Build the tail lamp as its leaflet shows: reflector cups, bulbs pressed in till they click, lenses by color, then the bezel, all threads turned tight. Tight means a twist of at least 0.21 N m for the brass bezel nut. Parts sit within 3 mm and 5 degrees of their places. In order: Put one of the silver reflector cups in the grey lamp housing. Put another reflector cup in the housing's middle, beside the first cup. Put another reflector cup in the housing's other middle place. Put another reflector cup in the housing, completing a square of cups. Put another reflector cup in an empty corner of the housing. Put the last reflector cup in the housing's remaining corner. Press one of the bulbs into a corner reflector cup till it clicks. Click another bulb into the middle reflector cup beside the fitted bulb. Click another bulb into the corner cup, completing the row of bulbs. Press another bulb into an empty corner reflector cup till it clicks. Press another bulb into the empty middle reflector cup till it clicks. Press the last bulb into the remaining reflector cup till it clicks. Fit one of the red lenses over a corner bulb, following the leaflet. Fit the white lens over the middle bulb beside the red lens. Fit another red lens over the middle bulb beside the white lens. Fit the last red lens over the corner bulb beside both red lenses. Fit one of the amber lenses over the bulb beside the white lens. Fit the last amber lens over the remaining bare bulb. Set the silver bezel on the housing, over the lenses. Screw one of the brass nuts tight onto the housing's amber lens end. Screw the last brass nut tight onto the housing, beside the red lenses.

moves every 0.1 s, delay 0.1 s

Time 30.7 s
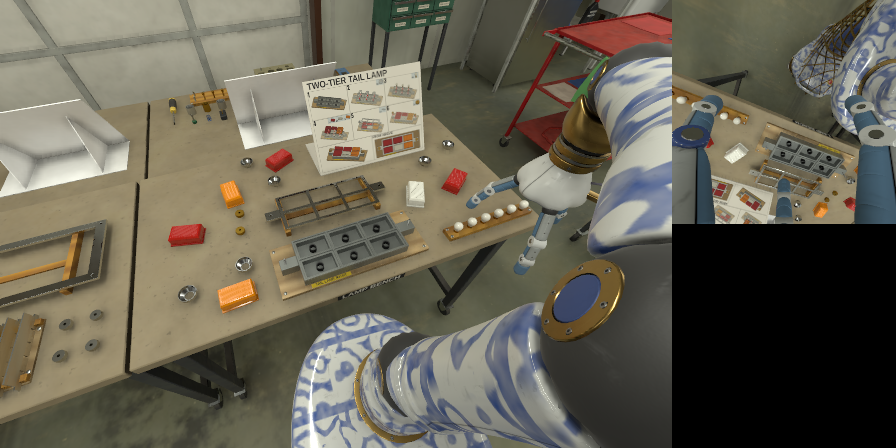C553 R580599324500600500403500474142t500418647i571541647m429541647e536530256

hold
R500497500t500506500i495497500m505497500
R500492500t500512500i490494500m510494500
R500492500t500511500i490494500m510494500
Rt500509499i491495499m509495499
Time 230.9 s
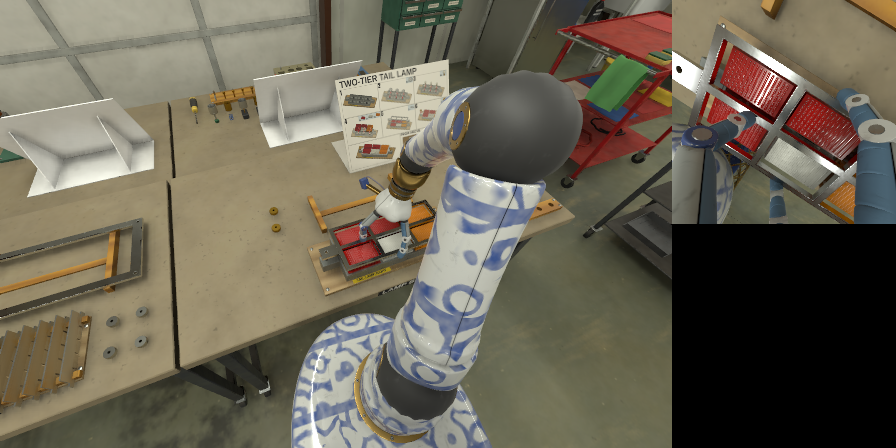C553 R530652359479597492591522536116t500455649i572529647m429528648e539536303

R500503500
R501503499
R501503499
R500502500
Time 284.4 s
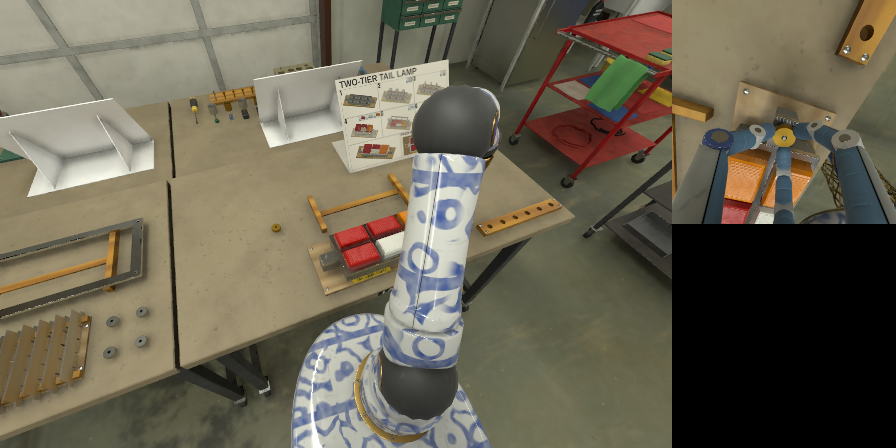C553 R580656379500600500526500404026t500479645i518511645m482510645e536550325

R500499500500451500500t500498501i502501501m498502501
R500499500500452500500i503502501
R500500500500452500500i504502501m496502501
R500500500500453500500m498501501
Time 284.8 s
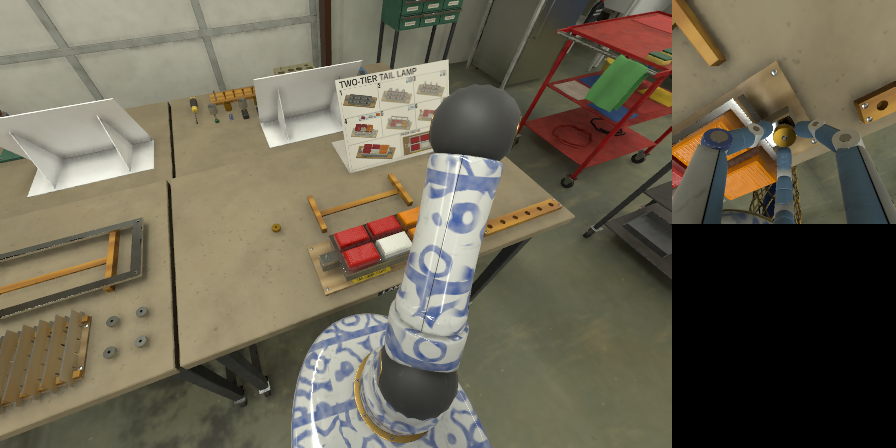C553 R580656379500600500583499444031t500476646i520512646m480512646e541549323

R500500500500461500500i501500500
R500501500500470501500t500502500i498499500m502499500
R500501500500482501500t500505500i496498500m505497500
R500501500500492500500i496498500
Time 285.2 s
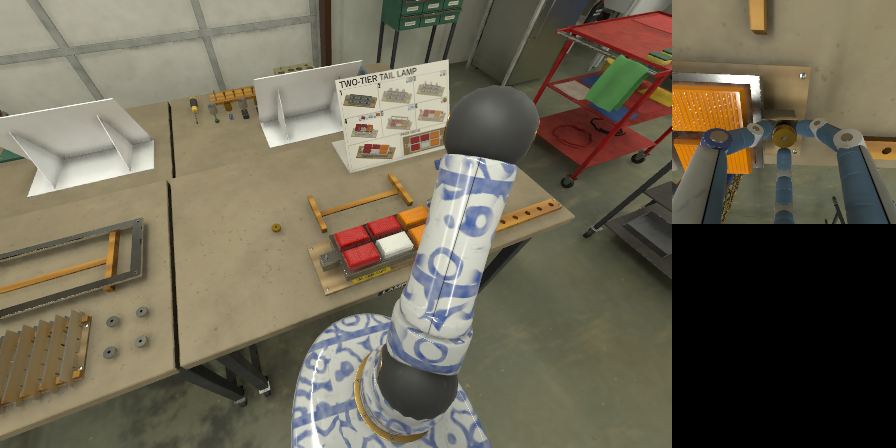C553 R580656379500600500600500493031t500477646i521512646m479512647e545548321

R500500500500501500500t500505500i496497500m504497500
R500500500500505500500t500499500i496497500m500500499
Rt500505498i494497498m507496497
R500500500500502500500t500515493i482490490m520488489
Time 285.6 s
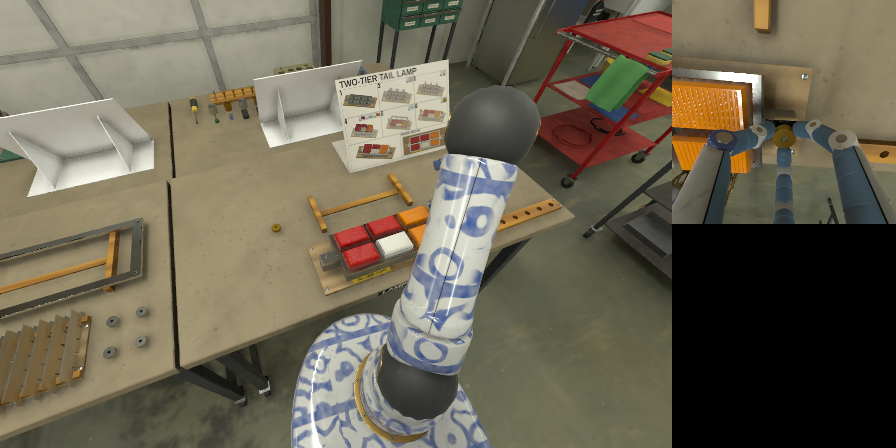C553 R580656379500600500600500492026t500479647i518510647m481511647e545548321

Rt500520490i477488485m525485485
hold
R500499500500501500500
R500499500500504500500
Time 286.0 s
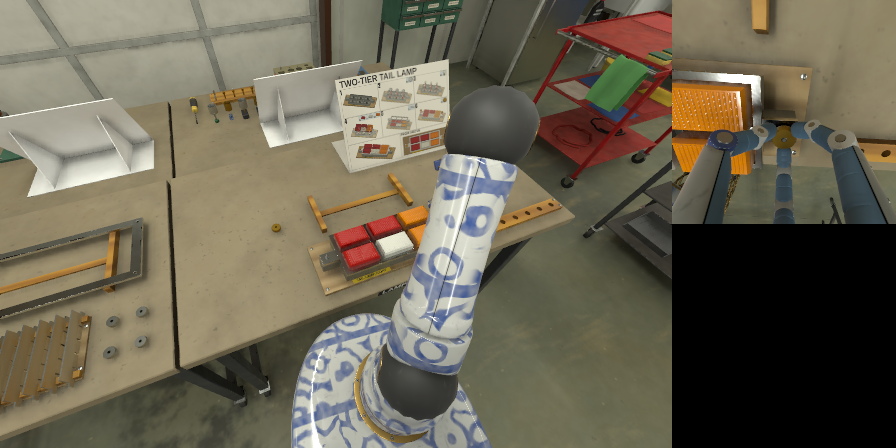C553 R580657379500600500600500491022t500482646i516508646m483510646e545548321

R500499500500507500500i478490487
R500499500500509500500
R500499500501510500500
R500499500501510500500
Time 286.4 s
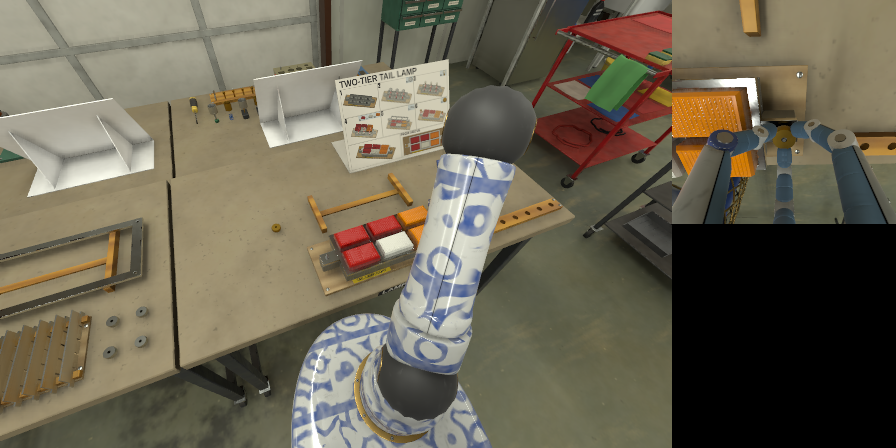C553 R580657379500600500598500481021t500482646i517508646m483511646e544548322

R500499500500510500500
R500499500500510500500i477492486m522483485
R500499500500510500500
R500499500500511500500t500518490i475492485m522481484
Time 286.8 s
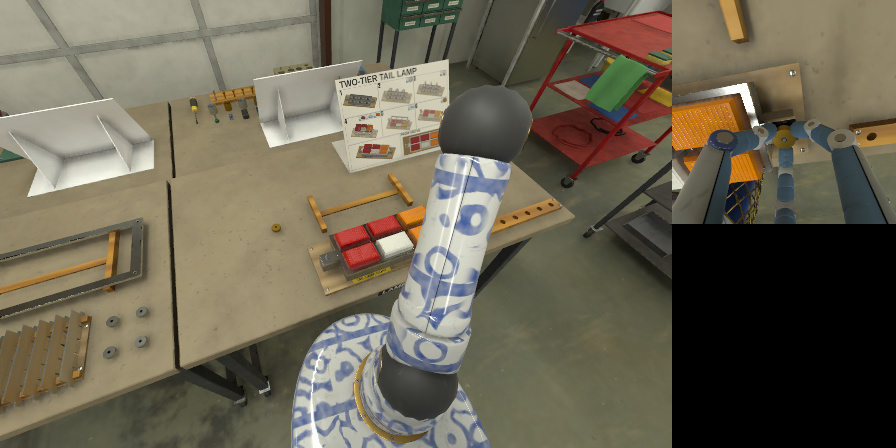C553 R580656379500600500594500467021t500482646i517508646m485512646e543548322

R500499500500510500500t500521489i472490483m524479482
R500499500500510500500t500523487i469489480m527477478
R500499500500510500500t500524486i468489479m528476477
R500499500500508500500m527476477
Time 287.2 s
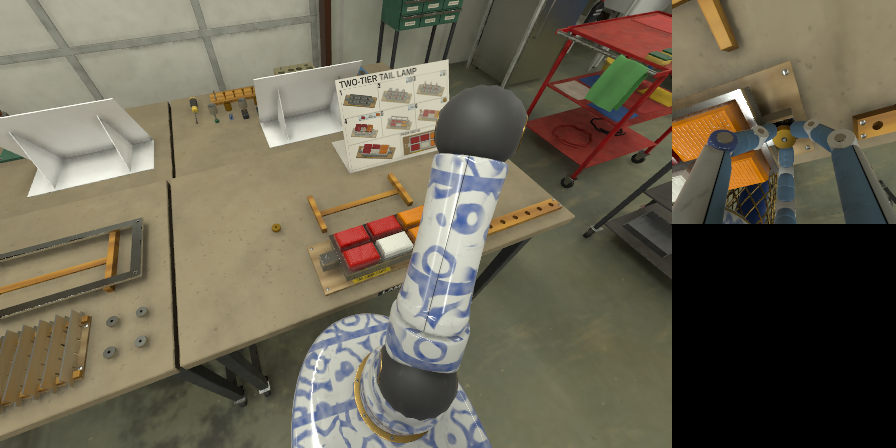C553 R580657379500600500589500453021t500482646i517507645m486512646e542549322

R500499500500505500500i467490478m526475477
R500499500500504500500
R500499500500504500500
R500499500500504500500i466491478m525473477
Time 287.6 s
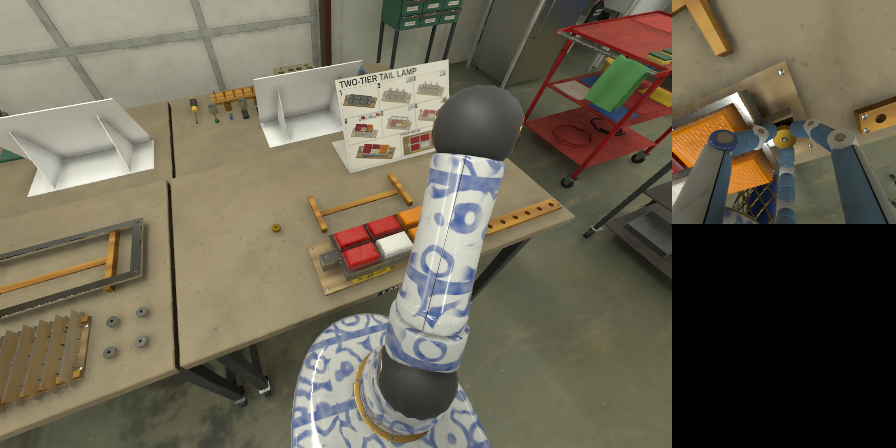C553 R580657379500600500585500447020t500482646i517506645m486513646e542549323

R500499500500504500500
R500499500500504500500
R501499500500505500500i466493478m525472477
R501499500500505500500
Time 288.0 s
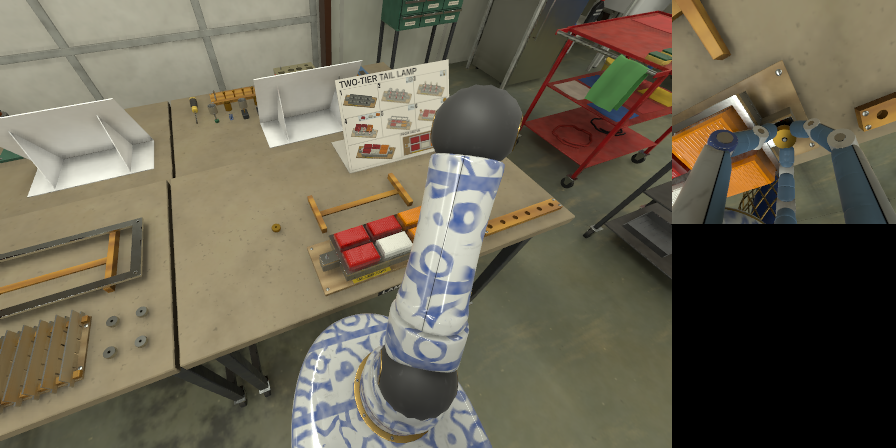C553 R580657379500600500583500444020t500482646i517507645m486512646e541549323

R500499500500504500500
R500499500500504500500
R500500500500499500500
Ri466492479m525472476
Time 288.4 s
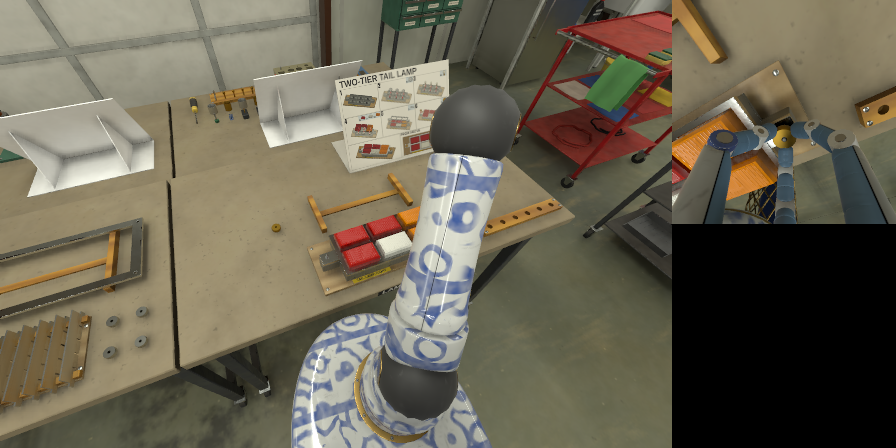C553 R580656379500600500580500440020t500482646i516508645m485511646e541549323

hold
hold
hold
Rt500514493i481493490m516484489
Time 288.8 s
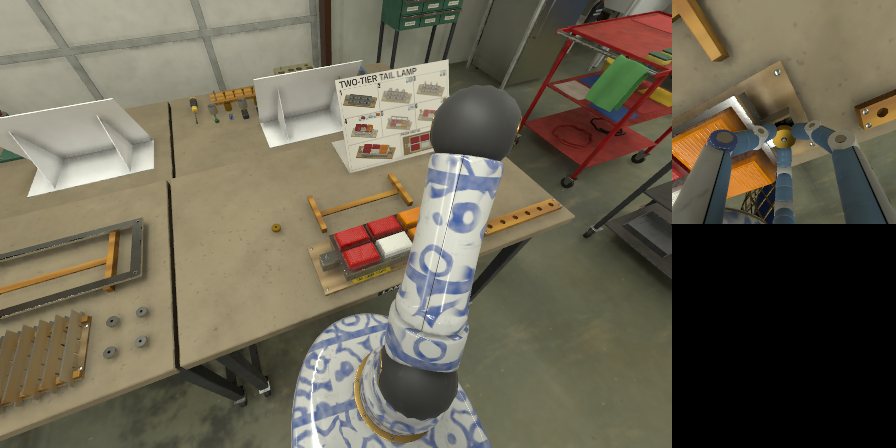C553 R580657379500600500582500442020t500482646i515509645m484510646e541549323

R500499500t500501499i498499499m502499499
Rt500499500i501500500m500501500
Rt500499500i501501500m499501500
Rt500499500i501501500m499500500
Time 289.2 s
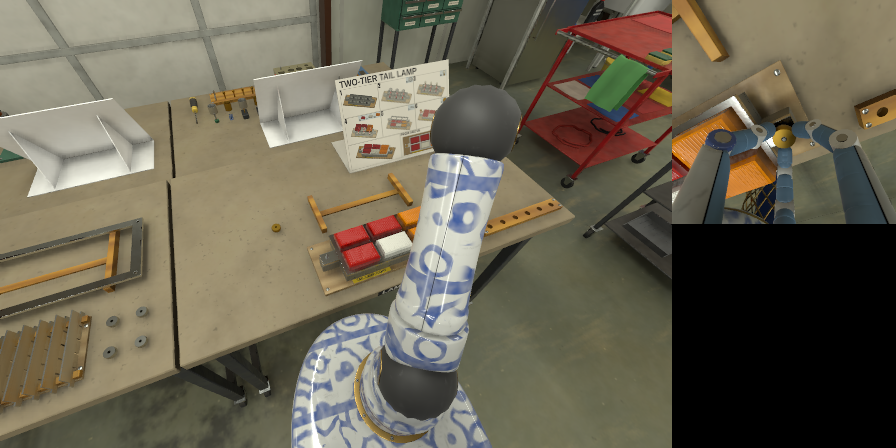C553 R580656379500600500581500442025t500480646i518509646m482512647e541549323

Rt500498500i501502500m498500500
Rt500495500i503503500m496501500
Ri503503500m496501499
Rm497501500
Ri502501500
hold
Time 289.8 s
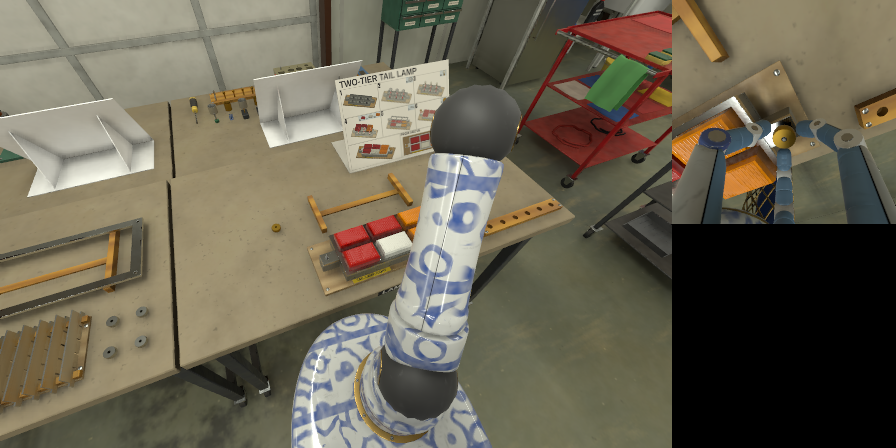C553 R580656379500600500581500442035t500475646i521513646m478513646e541549323

hold
R500499500
R500498500
R499490500t500497501i502501501m498501500
R496475500500498500500
R483468499500491500500t500498500
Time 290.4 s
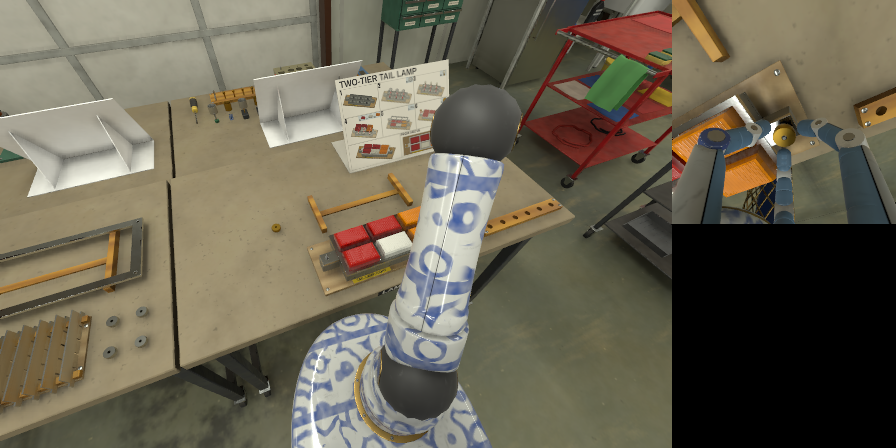C553 R580655379500600500581500442036t500474646i522513646m477513647e541548322

R460473499500479500500
R443484500500469500500
R439493501500464500500
R441498500500463500500
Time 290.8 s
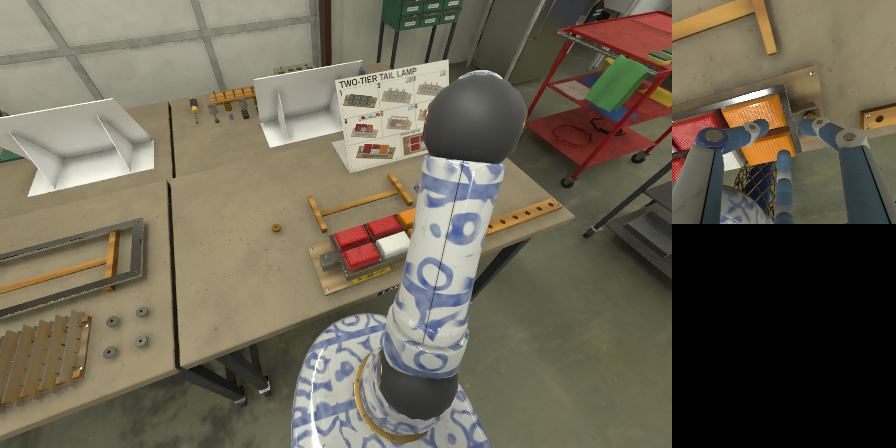C553 R566644379500600500594500465040t500472646i524514647m476514647e535542315

R444499500499463500500
R447499500499463500500
R450500500500462501500
R451500499500462501500
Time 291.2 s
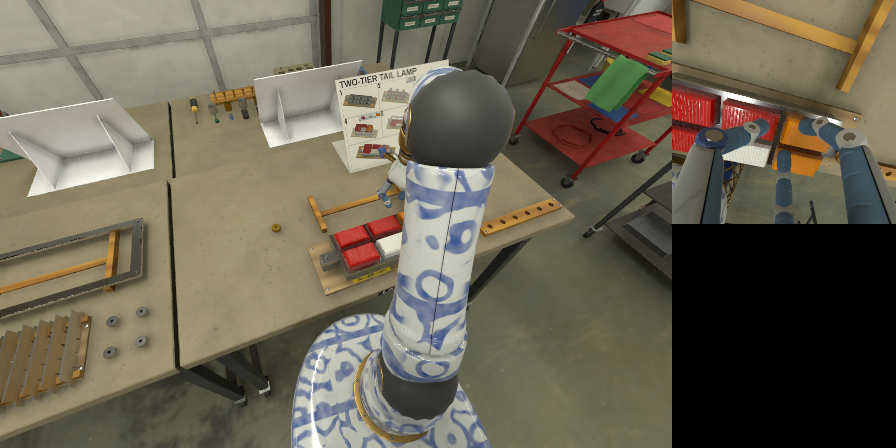C553 R542644379501600500598499519040t500472646i524514647m476514647e529539310

R453500499500463501500
R453500500500463501500
R454500500500463500500
R454499500500464500500
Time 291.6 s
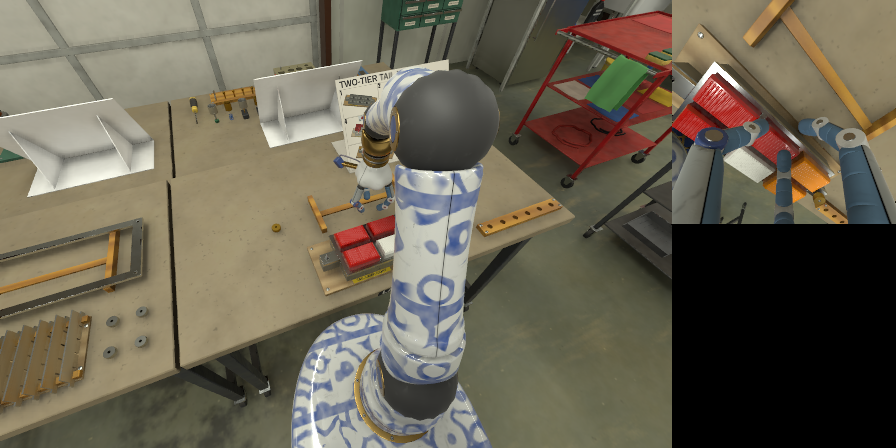C553 R522644379500600500574500568040t500472646i524514647m476514647e525539309

R453499500500463501500
R454500500500463501500
R453500500500463500500
R451500499500463500500
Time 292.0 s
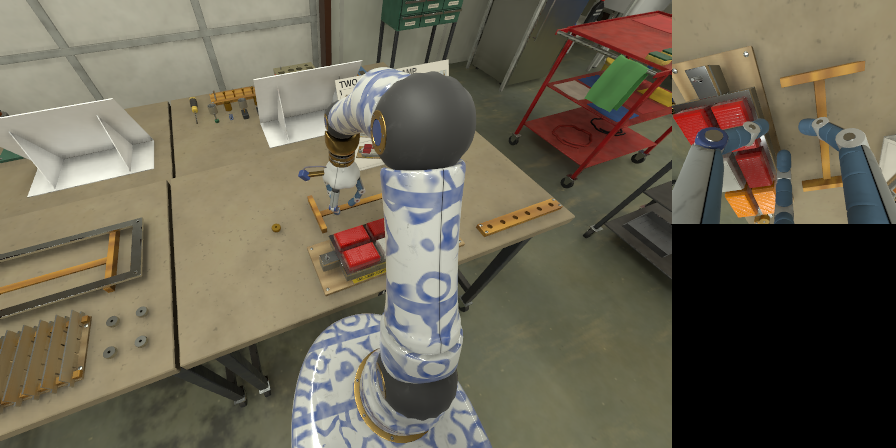C553 R502644379500600500528500596040t500472646i524514647m476514647e521540311

R450500500500463501500
R449502500500463501500
R447506500500463501500
R447513500501464500500
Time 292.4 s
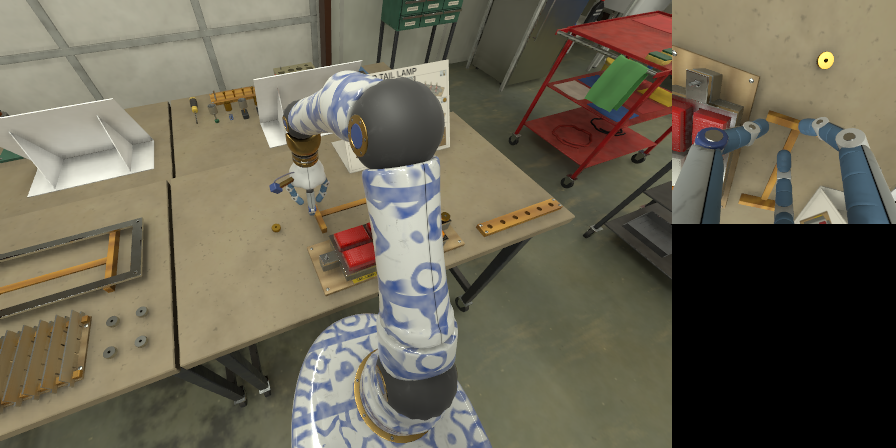C553 R482644379500600500475500597040t500472646i524514647m476514647e515544316

R453521500501468500500
R462527499500473501500
R474530500500479501500
R483529500500484501500e493517516
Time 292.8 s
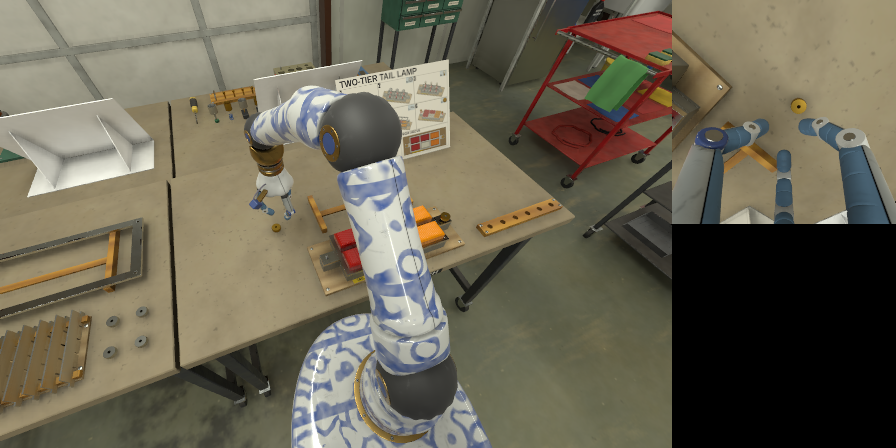C553 R462652379501600500433501575040t500472646i524514647m476514647e507552323

R488524500501491501500e495514512
R493516500501496500500
hold
hold
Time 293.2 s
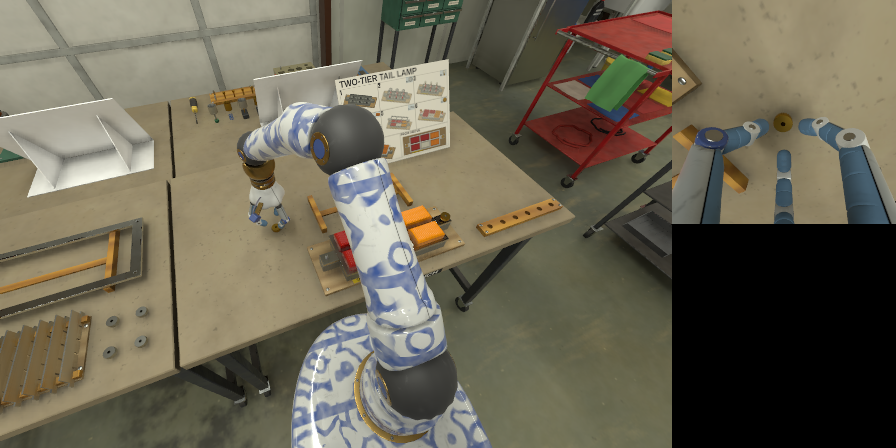C553 R456662379500600500422500563040t500472646i524514647m476514647e504558328

hold
hold
R501509501
R502517501500500501500
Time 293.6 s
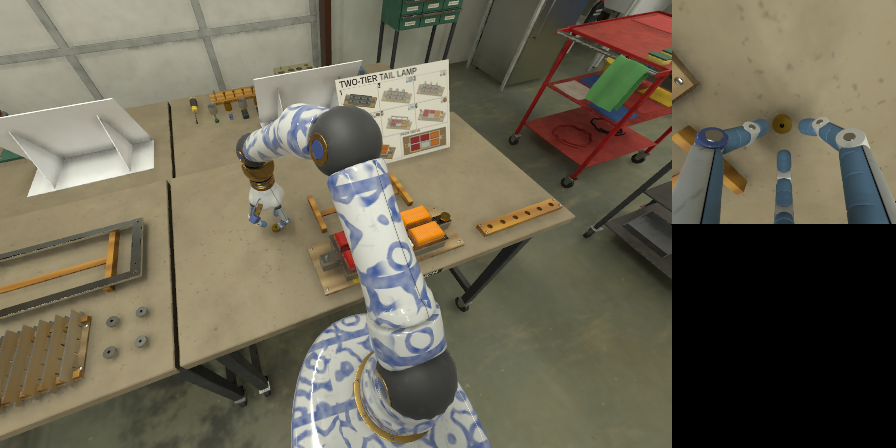C553 R456662379500600500422500563040t500472646i524514647m476514647e504558328

R502519501
R501514500
R500507500
hold
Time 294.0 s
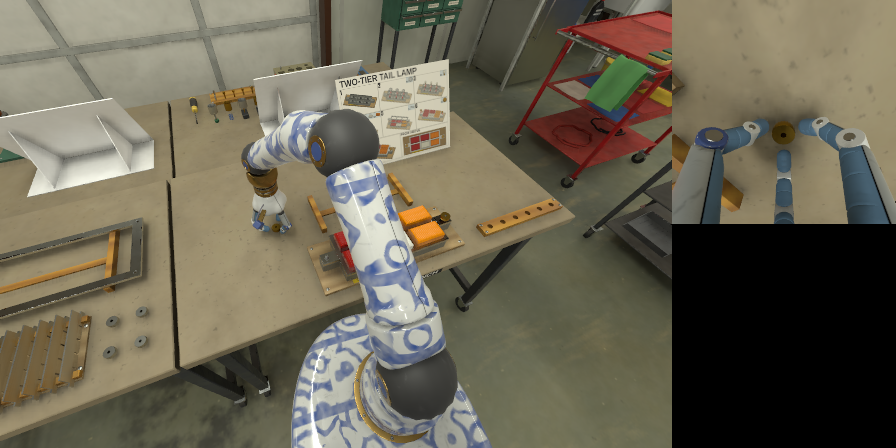C553 R457669380500600500422500563040t500472646i524514647m476514647e503561331

hold
Rt500502500i497498500m503498500
Rt500508500i492495500m507496500
Rt500511500i490494500m510494500
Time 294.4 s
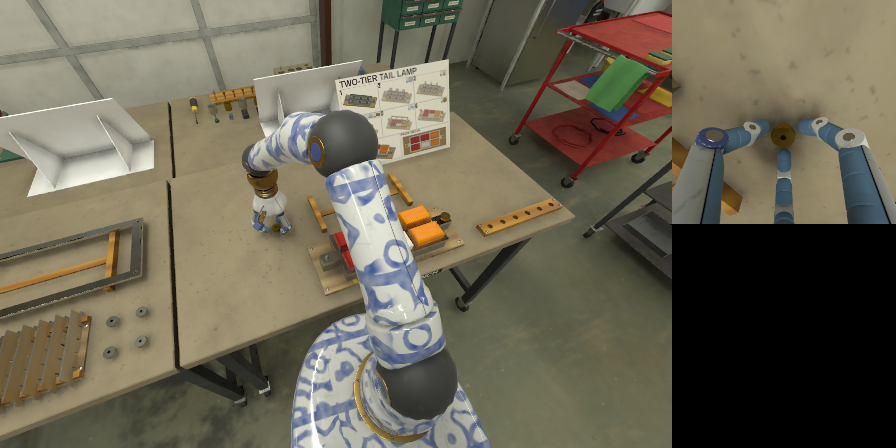C553 R457670380500600500422500563037t500473646i523513647m477513647e503561331

Rt500507501i495497500m505497500
Rt500499500i499499499m505497500
Rt500502498i494497497m504498497
Rt500506497i490494495m508495496
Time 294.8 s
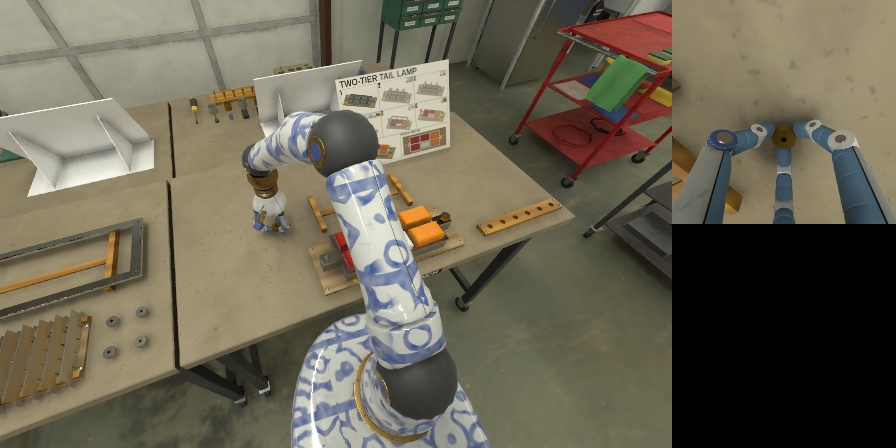C553 R457670380500600500422500563025t500479647i518510647m483510647e503561331

Rt500510496i487493494m510494494
hold
hold
R500487500i489493494
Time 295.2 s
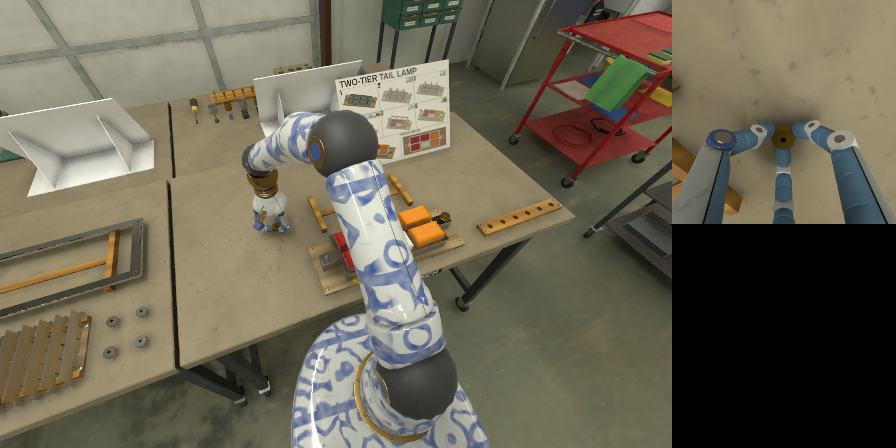C553 R457670380500600500422500563022t500480646i516509647m484509646e503561331

R501473499500499500500
R502459498500494500500
R504452496500486500500
R511457491500471499500
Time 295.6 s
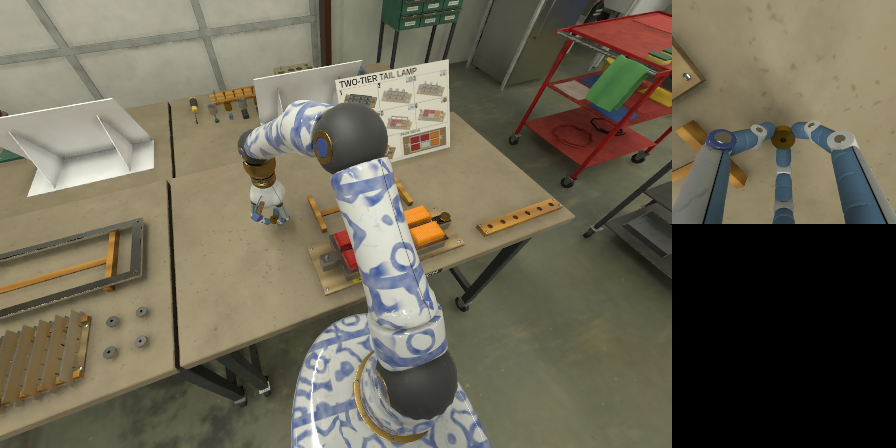C553 R457657379499600500419499558022t500480646i516509647m484509646e505556328

R517468485500457499500
R521481482500450499500
R522488481499448500500
R522494481499447499500
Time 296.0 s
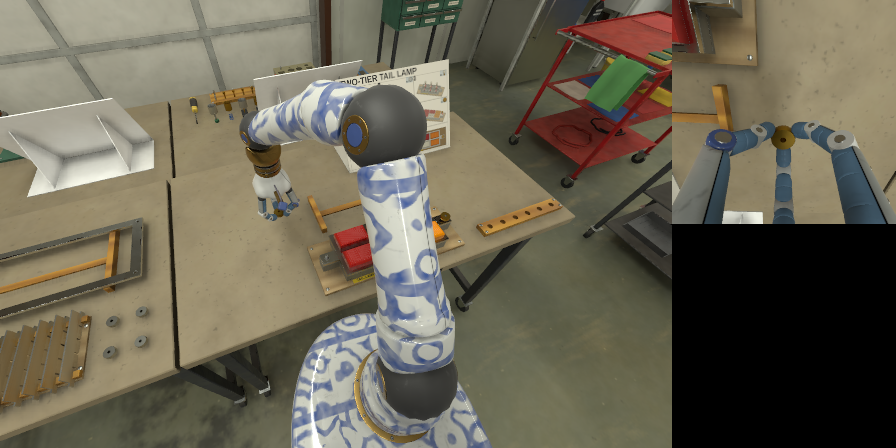C553 R464646373500600501400500501022t500480646i516509646m484509646e514548321

R521497482500448499500
R521499482500448499500
R521499482499448500500
R520499483499448500500e523494493
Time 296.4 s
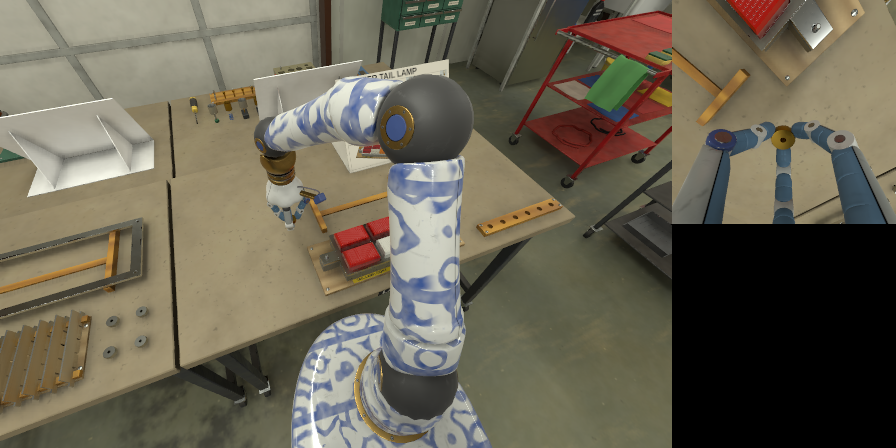C553 R473644365500600501427500432022t500480646i516509646m484509646e524543316

R520500483500448500500e524495492
R521500482500449499500
R522500481500449499500
R523500480500448500500i490493495
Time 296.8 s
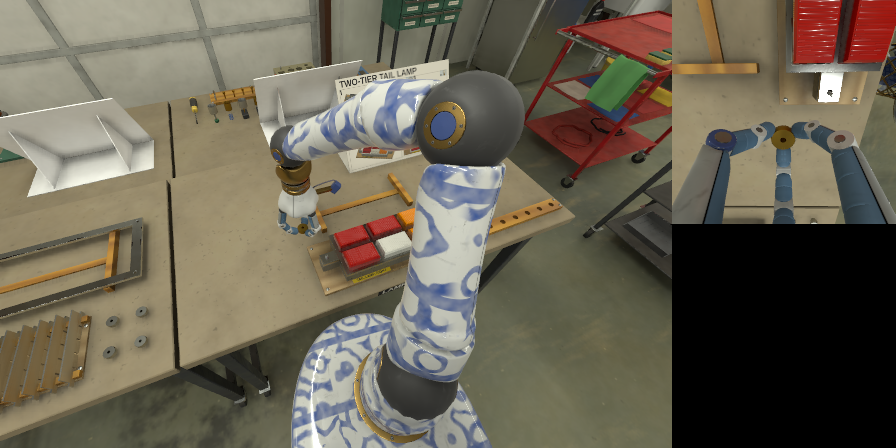C553 R481644358500600501493501400022t500480646i516509646m484509646e533540312

R524501479499448500500
R524502479499452499500e531501493
R523504480499458499500e542510503
R519507485500473500500e539515509
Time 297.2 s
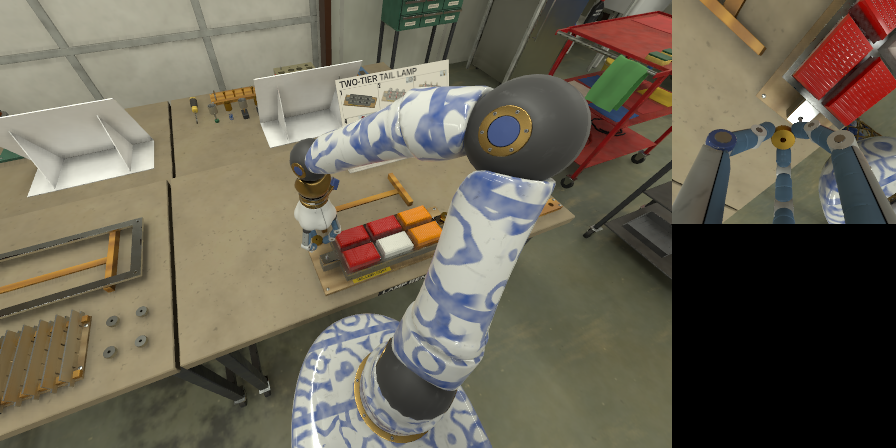C553 R491645349500600500561500421022t500480646i516509647m484509646e544539307

R512509491500487500500e527514510
R505507495
R501502498499499500500
hold
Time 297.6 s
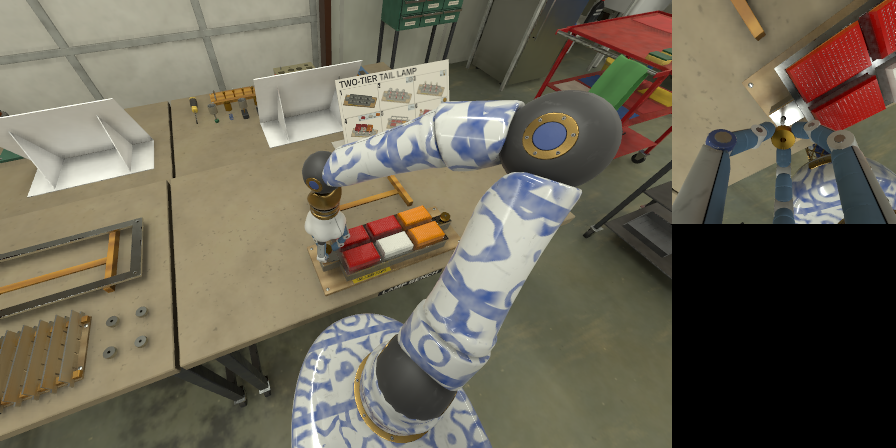C553 R496648345500600500575500433022t500480646i516509647m484509646e556543309

hold
R500501501
R499502501
R499504501e501503505
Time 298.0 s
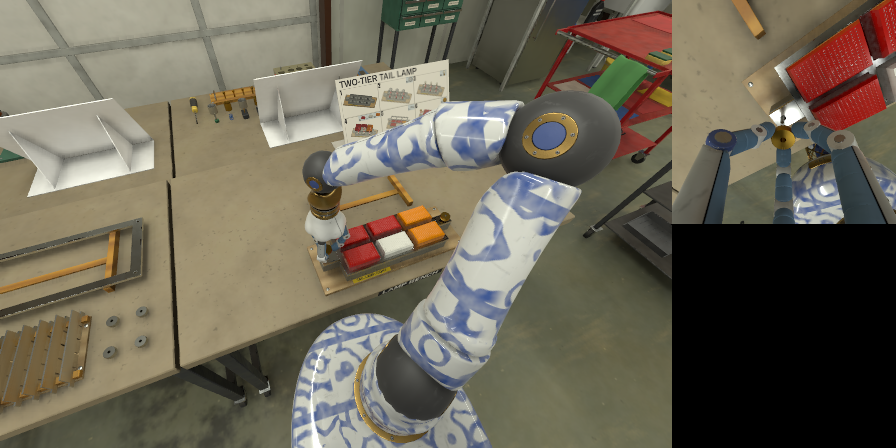C553 R496648345500600500575500433022t500480646i516509647m484509646e556544310

R500505501e502504507
R500506501e502505507
R500506501e501505506
R500506501e502505506
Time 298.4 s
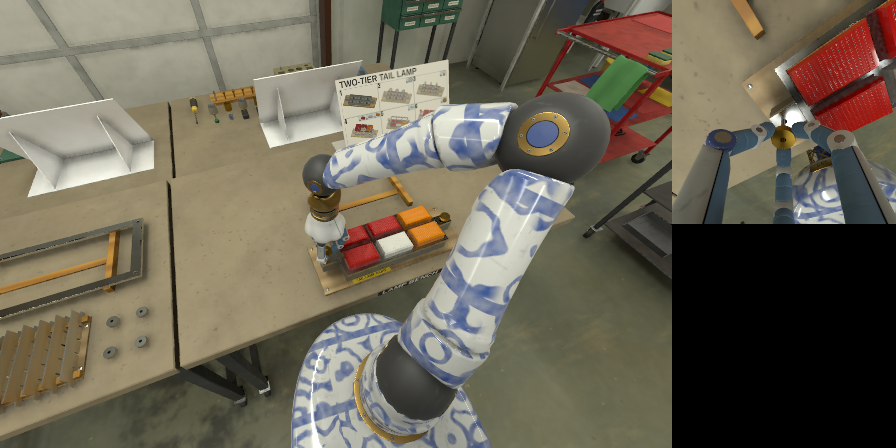C553 R495651346500600500575500433022t500480646i516509647m484509646e556545312

R500505500e503505506
R500505500e502504505
R500504500e500503504
R500504500e499502503
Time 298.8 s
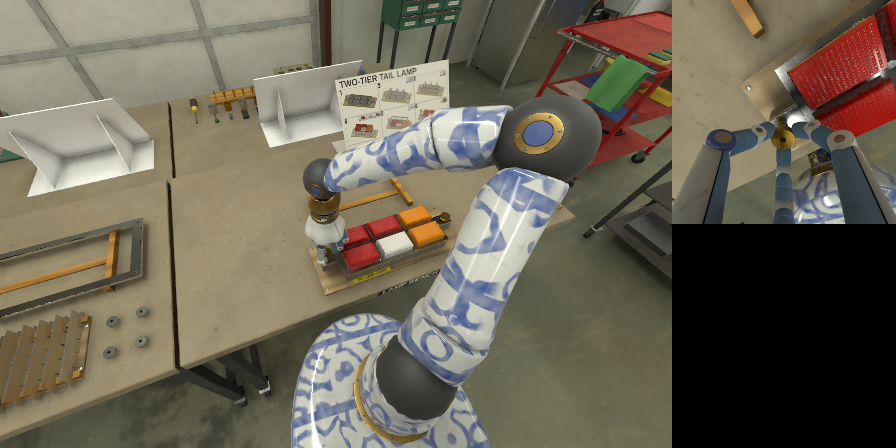C553 R495653346500600500575500433022t500480646i516509647m484509646e557547315

R500504500
R500505500
R500505500
R500505500
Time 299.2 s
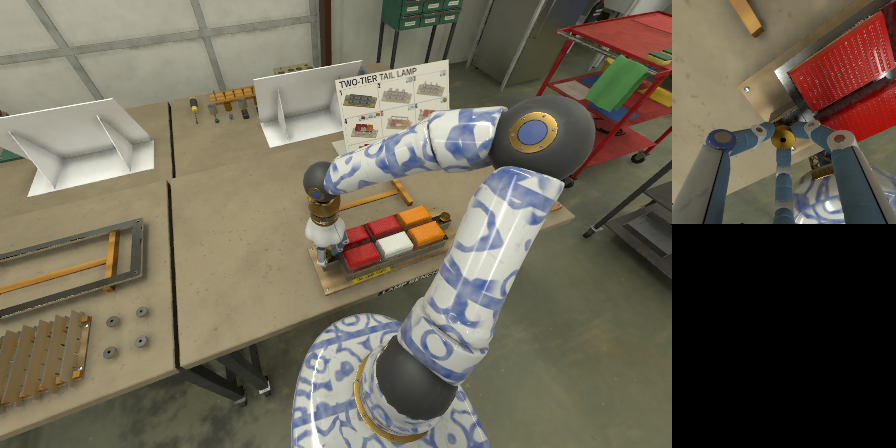C553 R495655346500600500575500433022t500480646i516509647m484509646e557548316

R500504500
hold
R500501500
Rt500509496i490493495m508494496
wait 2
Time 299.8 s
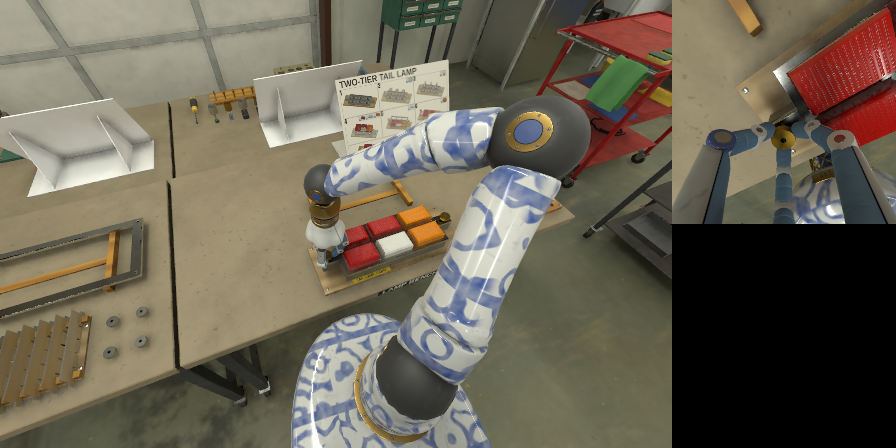C553 R495656346500600500575500433022t500480646i516509647m484509646e556549317

R499501500500524500500
R499501500500548500500
R499501500500559500500
R499501500500560500500
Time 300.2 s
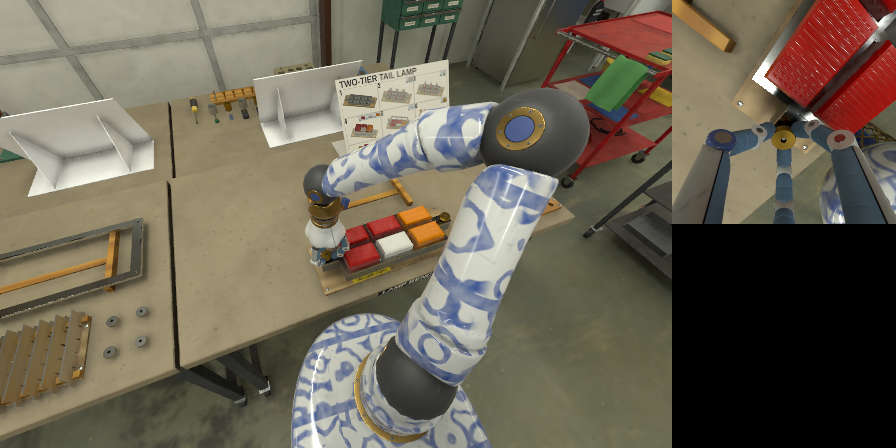C553 R495656346500600500540500408022t500480646i517509647m484509646e553545315

R500501501500561500500
R500501501500560500500
R500501501500560500500
R500501500500561500500
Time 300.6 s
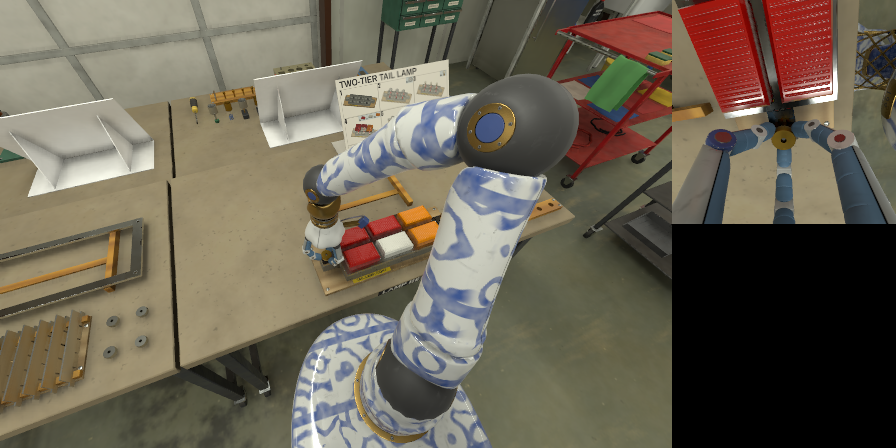C553 R495656346500600500457500410022t500480646i517508647m484509646e543539309

R500501500500560500500
R500501500500560500500i489495495
R500501500500560501500
R500500500500560501500
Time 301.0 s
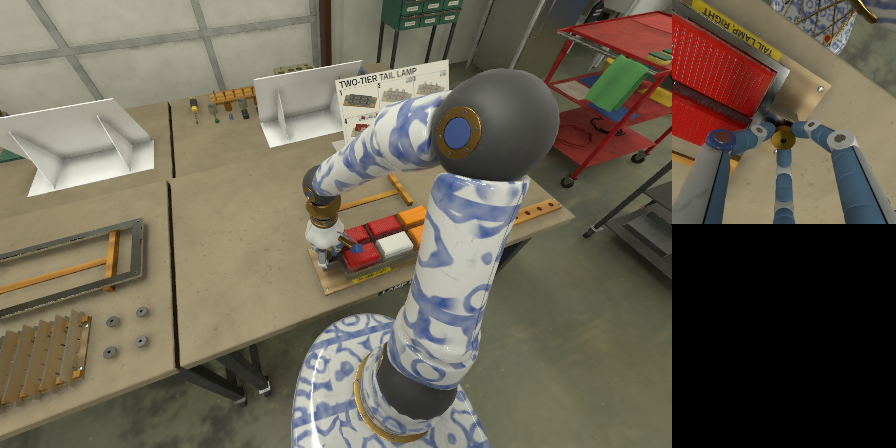C553 R495656346500600500404500474022t500480646i517509646m484509646e534536304

R500500500500561500500
R500501500499560500500
R500501500500559500500
R500500500500559500500
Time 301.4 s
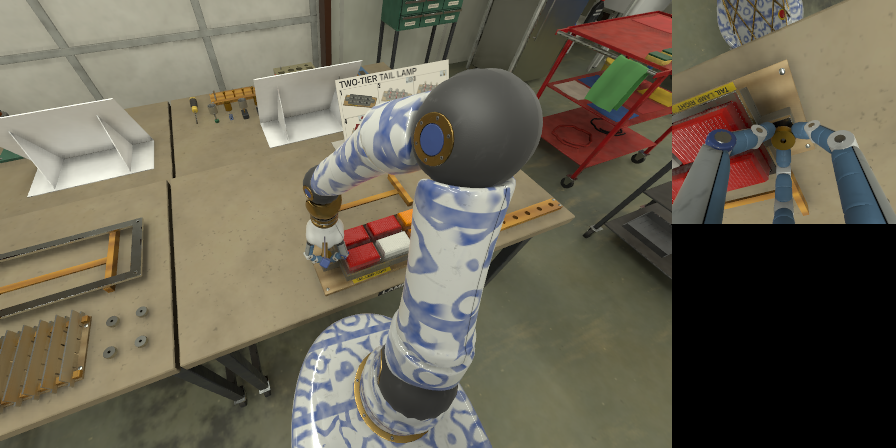C553 R495656346500600500418500557022t500480646i516509646m483509646e529535301

R500500500500559500500
R500500500500559501500e495500498
R500500500500559501500
R500500500500560500500
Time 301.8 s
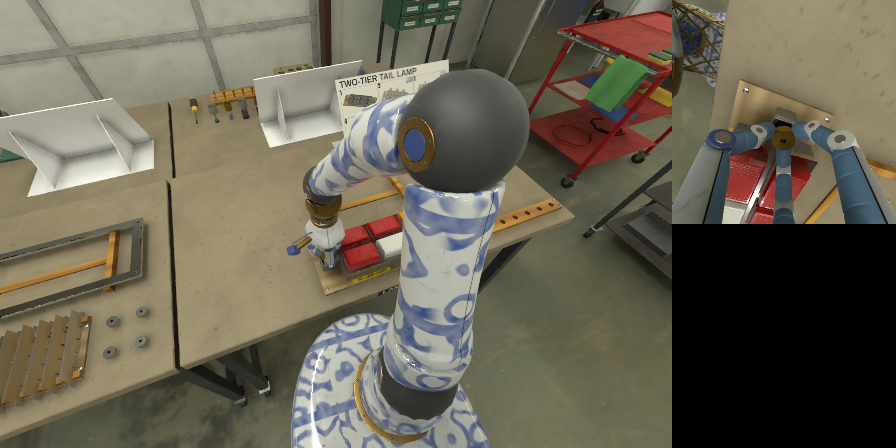C553 R495656346500600500489500599022t500480646i516509646m483509646e526534299

R499500499500559500500
R499500500500559500500
R500500500500560500500
R500500500500559500500i491492495m510493495
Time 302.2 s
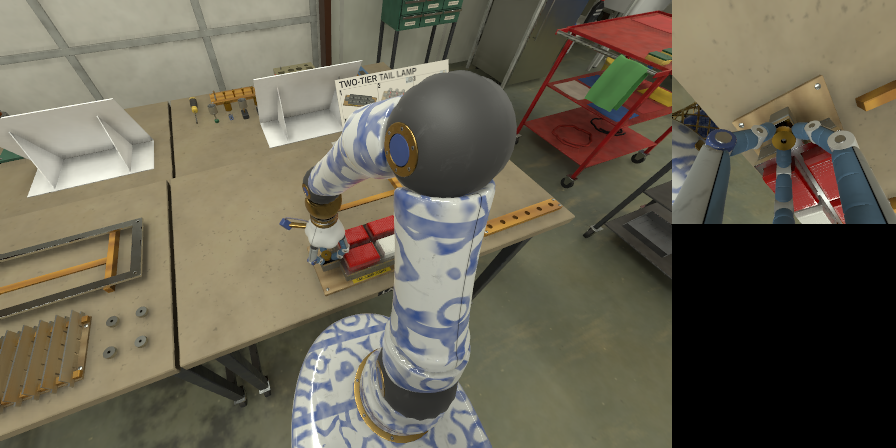C553 R495656346500600500569500573022t500481646i516510646m483510646e523534298

R499500499500559500500
R499500499500559500500
R499500500500559500500
R499500500500559500500
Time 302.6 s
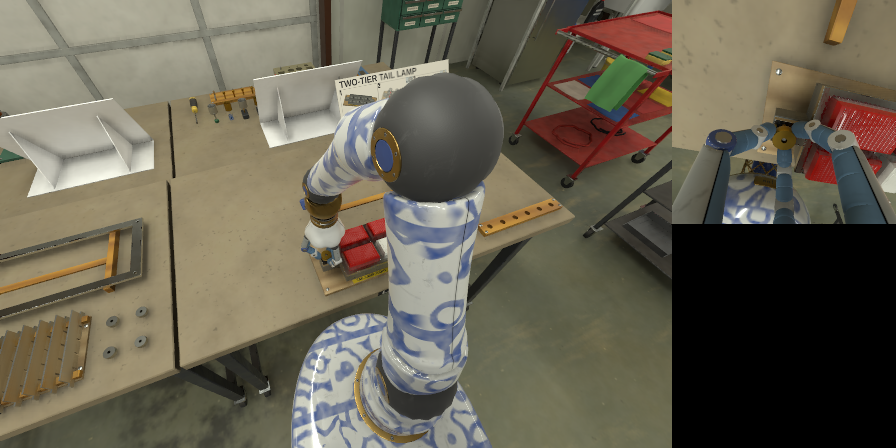C553 R495656346500600500600500495022t500481646i517509647m484510646e520534297

R499500500500559500500i489494495m508492495
R499500500500556500500
R499500500500535500500
R500500500500513500500
